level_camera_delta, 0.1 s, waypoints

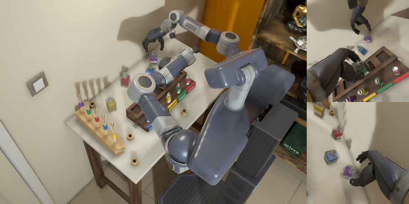R 22 1269 1319, 0 100 -1, -100 0 -4, 67, tips 15 6 125, 23 88 126, 6 87 125, -10 40 66, -22 39 59. L 96 1232 1103, 1 100 0, 68 -1 -73, 39, tips 15 -19 124, 23 -73 126, 6 -73 125, -10 -43 56, -22 -41 51. Base. Camera 1382, 1 80 60, 100 -1 0

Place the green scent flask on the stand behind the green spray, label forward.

R500500499500500500499t500501500i500500500m500500500r500500499l500500500 L498520519500487500486t501485497i499508499m500507499r500500500l500500500 B500500500
